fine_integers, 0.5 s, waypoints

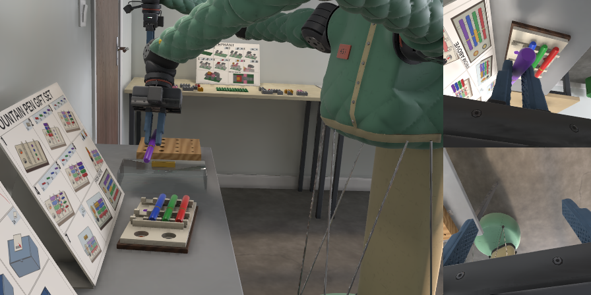R 551 -633 305, 0 0 -100, -34 -94 0, 110. L 753 60 146, 22 44 -87, -89 45 0, 14. Camera 1089 1123 422, -42 -87 -25, -91 42 5
55080,-63270,30452,-30930,5441,-21,11000,75321,5978,14634,-13988,22836,3679,1360

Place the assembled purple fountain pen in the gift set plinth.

55031,-63319,30497,-30928,5454,-63,11000,78868,14747,9134,-12578,20725,5160,64
